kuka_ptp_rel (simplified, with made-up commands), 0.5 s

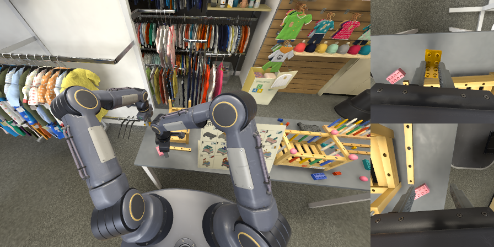R joints -40 59 10 89 -29 52 -30, 372 143 125, 0 0 -100, -99 -14 0, 70. L joints 18 46 14 79 -35 59 -87, 552 300 120, -1 0 -100, 99 -13 -1, 25. Torso joints 541. Base. Camera 49 9 769, 62 6 -78, 10 -100 0

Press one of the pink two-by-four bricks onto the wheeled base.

R: PTP_REL {A1 1.64, A2 15.78, A3 3.78, A4 -18.17, A5 -5.63, A6 3.85, A7 -21.88}
L: PTP_REL {A1 -0.56, A2 1.94, A3 0.09, A4 -3.74, A5 0.18, A6 1.67, A7 -0.74}
L: GRIP(12.9)
